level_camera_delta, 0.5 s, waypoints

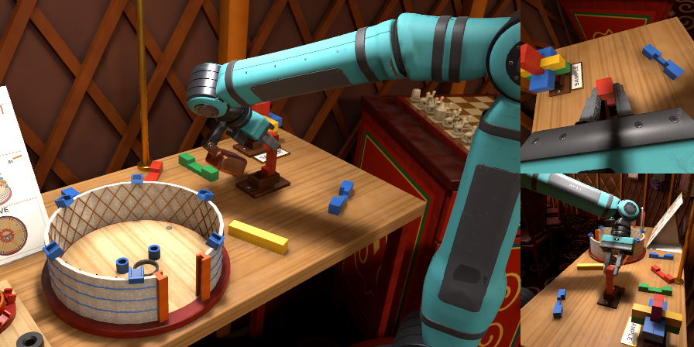R 53 499 1069, 56 67 49, 66 0 -75, 23. Camera 611, 3 48 88, 100 -7 0

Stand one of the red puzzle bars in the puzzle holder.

R500501501500500500516
